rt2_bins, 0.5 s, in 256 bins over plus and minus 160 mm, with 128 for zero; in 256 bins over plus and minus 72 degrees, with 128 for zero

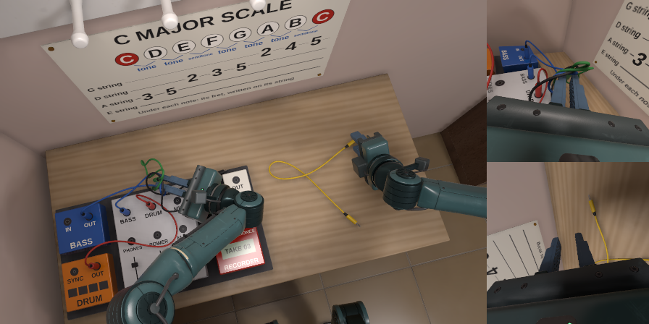R 584 -160 132, 70 1 -71, -71 -13 -70, 26. L 591 293 149, 53 81 -25, 84 -55 1, 8. Base. Camera 347 155 1039, 27 -5 -96, -23 -97 -1

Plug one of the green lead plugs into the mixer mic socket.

0 128 128 128 128 128 128 196 125 116 118 103 144 126 255 128 128 128
